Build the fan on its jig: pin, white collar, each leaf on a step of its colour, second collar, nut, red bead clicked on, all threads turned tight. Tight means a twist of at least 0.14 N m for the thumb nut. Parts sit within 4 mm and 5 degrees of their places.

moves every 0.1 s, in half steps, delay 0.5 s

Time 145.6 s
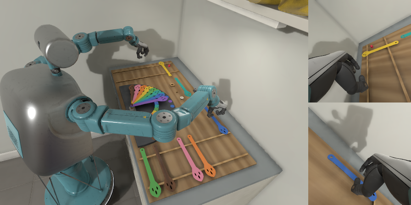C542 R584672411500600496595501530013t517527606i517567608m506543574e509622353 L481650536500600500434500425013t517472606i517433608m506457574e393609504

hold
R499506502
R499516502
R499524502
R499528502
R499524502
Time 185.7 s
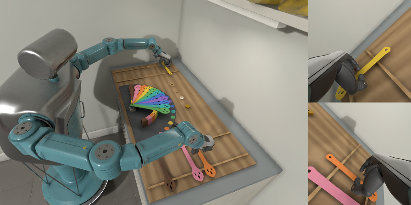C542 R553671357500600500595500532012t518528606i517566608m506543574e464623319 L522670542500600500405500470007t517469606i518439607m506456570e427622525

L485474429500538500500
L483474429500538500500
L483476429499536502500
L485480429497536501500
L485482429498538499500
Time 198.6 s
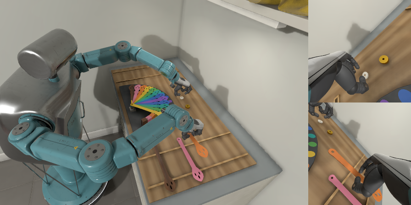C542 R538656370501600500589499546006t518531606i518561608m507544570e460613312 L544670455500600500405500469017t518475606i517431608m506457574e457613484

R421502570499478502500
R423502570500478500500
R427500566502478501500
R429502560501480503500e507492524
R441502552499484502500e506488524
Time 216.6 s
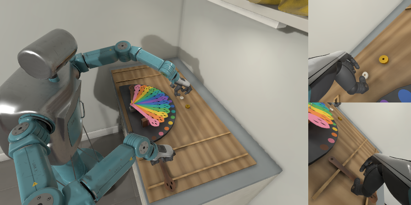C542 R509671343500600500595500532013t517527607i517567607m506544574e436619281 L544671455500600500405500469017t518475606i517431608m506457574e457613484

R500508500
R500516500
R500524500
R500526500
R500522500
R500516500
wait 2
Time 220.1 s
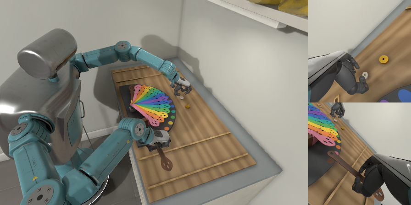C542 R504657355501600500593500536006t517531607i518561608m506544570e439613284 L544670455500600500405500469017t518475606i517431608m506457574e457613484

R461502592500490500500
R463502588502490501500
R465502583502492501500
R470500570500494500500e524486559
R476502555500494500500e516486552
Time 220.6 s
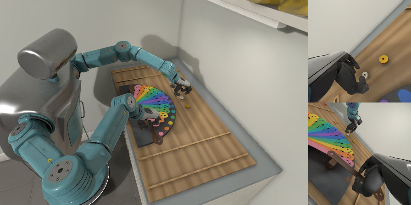C542 R494652379500600500590500545006t518531607i518561608m506544570e449606296 L544671455500600500405500469017t518475606i517431608m506457574e457613484

R484500539
R490500524502498501500
R496500511
R499502504500498500500
R500500500
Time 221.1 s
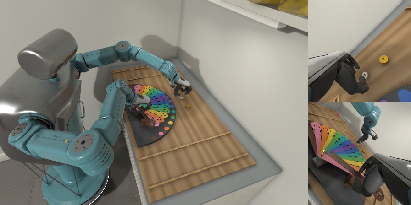C542 R485653401500600500586500551006t518531607i518561608m506544570e458603313 L544671455500600500405500469017t518475606i517431608m506457574e457613484

hold
hold
hold
hold
R500506500
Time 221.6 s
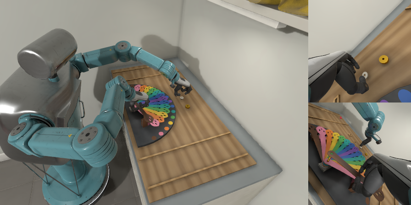C542 R483653405500600500585500553006t518531607i518561608m506544570e460602318 L544671455500600500405500469017t518475606i517431608m506457574e457613484

R501510498502500501500
R501514498503502503500
R503516499503502503500
R502514501504500501500
R500510500504500501500
R500508500
R500506500
R500508500
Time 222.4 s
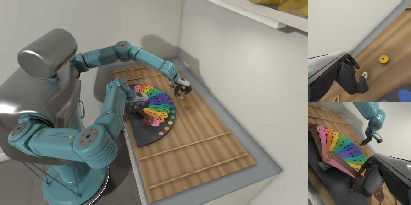C542 R484655405499600502585500552006t518531607i518561608m506544570e460604318 L544671455500600500405500469017t518475606i517431608m506457574e457613484

R500510500
hold
hold
hold
hold
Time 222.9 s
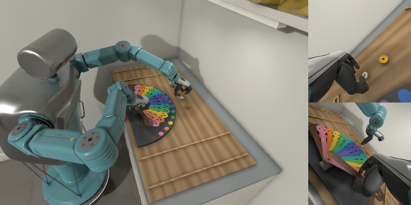C542 R484658405498600503585500552006t518531607i518561608m506544570e461606317 L544671455500600500405500469017t518475606i517431608m506457574e457613484

hold
R500506500
R500514500
R500520500498500499500
R500522500
R499518502
R499512502
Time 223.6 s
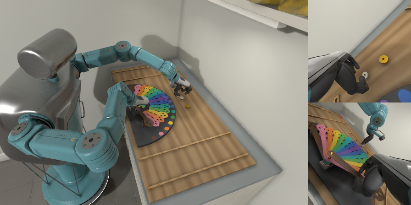C542 R484659405498600503585500552006t518531607i518561608m506544570e461606317 L544671455500600500405500469017t518475606i517431608m506457574e457613484

R500506500
Rt500501499
Rt500500499i500499500
Rt500499500i500501500
Rt500498500i500502500
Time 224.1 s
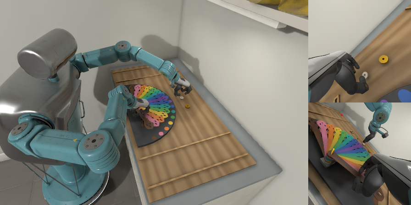C542 R484663405498600503585500552006t518531607i518561608m506544570e462609318 L544671455500600500405500469017t518475606i517431608m506457574e457613484

Ri500503500
Rt499496500i499506500m500500502
Rt500498500i499504499m500500503
hold
Rm500500502
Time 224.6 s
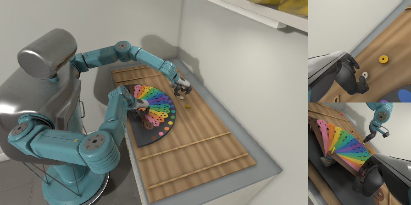C542 R484664405498600503585500552007t517530607i518561608m506544570e462609318 L544671455500600500405500469017t518475606i517431608m506457574e457613484

hold
hold
R500490500e497488501 L500508500
R501478498 L500516500
R504464491500504500500 L500522500500498500500
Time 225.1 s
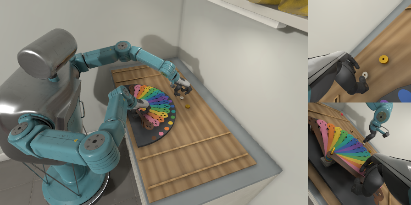C542 R484664405498600503585500552013t517527607i517566608m506543574e462609318 L544671455500600500405500469017t518475606i517431608m506457574e457613484

R507456477500510500500 L502526501
R518462449498518499500 L502522501
R528476425498526499500 L500514500t500497500i500503500
R531484411498532499500e470490445 L500506500t500495500i500505500
R532484409498532499500e466490444
R531484411498532499500 L500500500i501505500
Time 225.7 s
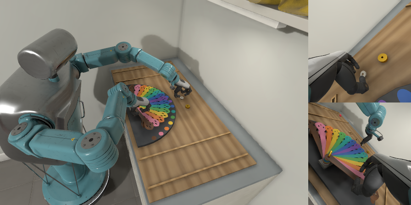C542 R484657403499600503587500549013t517527607i517567608m506543574e460605316 L544675455500600500405500468017t518475606i517431608m506457574e457616484

R530486413496532499500 Lt500498500i501505500
R528490425496528499500 Li501505500
R523490438498522499500 Lt500502499i500501499
R515492457497516501500 Lt500500499i500501499m500500498
R511496472497510501500 Lm500500497
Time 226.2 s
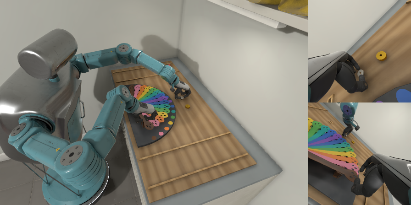C542 R492652383500600502596500527013t517527607i517567608m506543574e454603304 L544677455500600500405500468010t518471607i517435608m506457574e458617484

R505498487 Lt500498499i500503499m500500497
Lm500500497
Lm500500497
hold
hold
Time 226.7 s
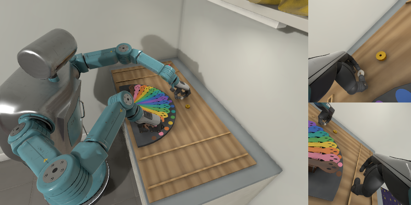C542 R497650366500600500600500506013t517527607i517567608m506543574e448604295 L544677455500600500405500468009t517471606i518438607m506456572e458617483

L500488500
L500474500
L493450497
L479436494500502500500
L453430483500504500500
L429438474500508500500e470444542
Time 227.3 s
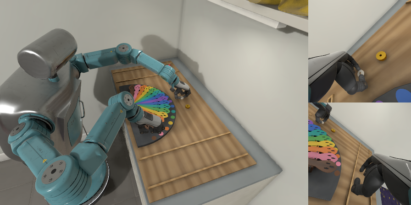C542 R498649365500600500600500505013t517527607i517567608m506543574e447604295 L544677455500600500405500468009t518471606i518438608m506456569e458616484

L412448467500510500500
L404460464499510502500
L401472463499510502500
Re500498500 L399480462499510502500e471470529
L396490463499510502500e474472522
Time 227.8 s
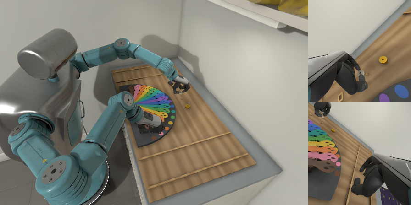C542 R498649365500600500600500505013t517527607i517567608m506543574e447604295 L537662452500600500405500470009t518471606i518438608m506456569e453606490

L394498462501510503500e477478519
Re498496499 L395502460501510503500e485484511
L397504461499510502500e488484504
L399500462499510502500e490480498
L403504463499510502500e495482491
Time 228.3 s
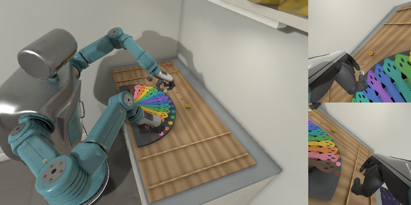C542 R498649365500600500600500505013t517527607i517567608m506543574e447604295 L514654444501600500402501478009t518471606i518438608m506456569e446599498

R502500501 L417504469499508502500e497484490
L434502476501506503500e499482487
L455500482501506503500
L470500488
L485500494
